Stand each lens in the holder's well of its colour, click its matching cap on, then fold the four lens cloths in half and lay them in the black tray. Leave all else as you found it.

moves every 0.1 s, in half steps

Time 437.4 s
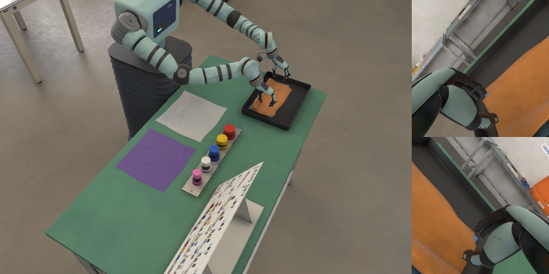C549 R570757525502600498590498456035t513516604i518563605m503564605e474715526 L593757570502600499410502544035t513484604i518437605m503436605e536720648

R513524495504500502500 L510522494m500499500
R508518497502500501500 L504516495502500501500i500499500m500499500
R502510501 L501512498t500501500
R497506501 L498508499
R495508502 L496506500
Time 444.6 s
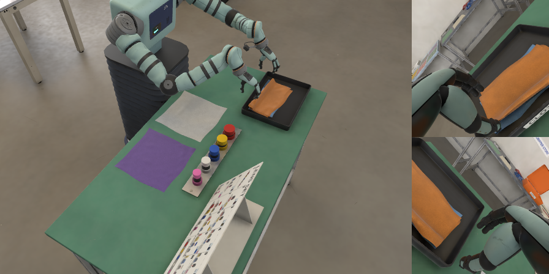C549 R546740521500600499586500449053t512506604i517572605m503573605e457721512 L572740565500600499413500550053t512493604i518428605m503428605e530717645

B475453502
B473448502
B471445502
B470443502
B470444502
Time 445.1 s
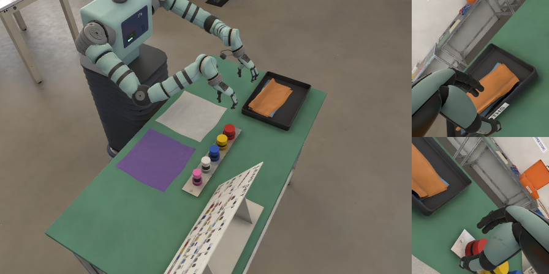C549 R519740504500600500587500450053t512506604i517572605m503573605e431721496 L544740548500600499413500550053t512493604i518428605m503428605e503717629

B472448501
B475453501
B479459501
B483468501
B489479501
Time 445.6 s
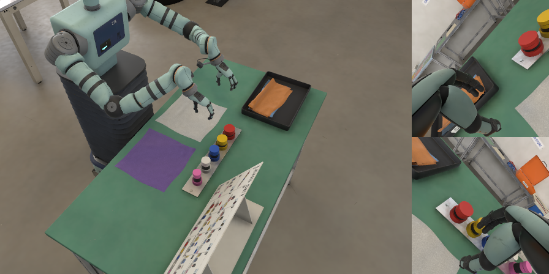C549 R496740489500600500587500450053t512506604i517572605m503573605e408720481 L521739533501600500413501549053t512493604i518428605m503428605e480717614

B494489501
hold
hold
hold
hold
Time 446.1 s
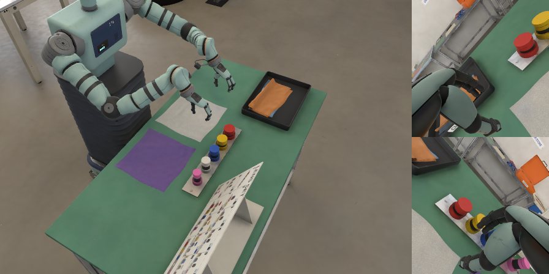C549 R494740489500600499587500451053t512506604i517572605m503573605e406720479 L519740533500600499413500549053t512493604i518428605m503428605e477717613

hold
hold
hold
hold
R497504501 L498504499
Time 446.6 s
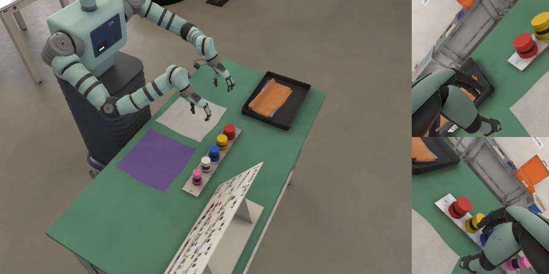C549 R494740489500600500587500451053t512506604i517572605m503573605e406721479 L519740532500600499413500549053t512493604i518428605m503428605e477717613

R495512497t500499500 L496514498t501501500i500499500m500499500
R490528493500502500500 L494528495500502500500
R487540489i500501500 L494540490
R487546489500502500500 L494546490500502500500t500501500
R487550489t500499500m500501500 L494550490500502500500
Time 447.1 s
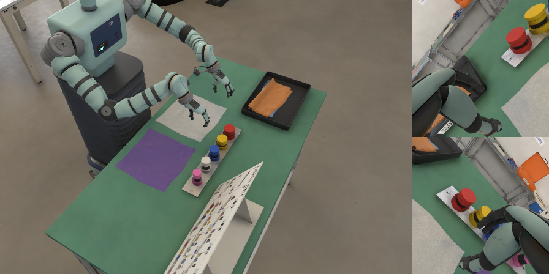C549 R492749486500600500586500449054t512506604i517573605m503573605e402724479 L518749531500600500413500550055t513494604i518427605m503427605e475721612

R488550492500502500500 L494550490500502500500
R490546493 L495546493500502500500
R492540494 L495540496
R495534497 L496534498
R496528498 L498528499
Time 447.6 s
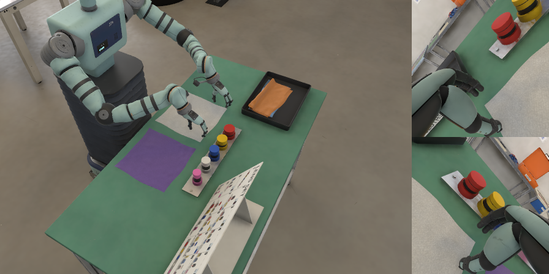C549 R490762484500600500586500449055t512505604i518573605m503574605e398729479 L517762529499600500414499551055t513495604i518427605m503427605e472725611

R497526501 L497524501
R497520501 L497520501
R497514501 L497516501
R499510502 L497510501
R499506502 L497506501
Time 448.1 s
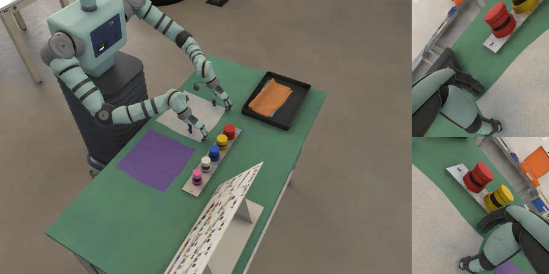C549 R490768484500600500586500449055t512505604i518573605m503574605e397730480 L517768528500600500414500551055t513495604i518427605m503427605e471727611

R497504501 L499504502
hold
R497500501
Rt500504500i500497500m500497500 L499500502500502500500t500497500i500502500m500503500
Rt500506500i500495500m500495500 Lt500495500i500504500m500505500
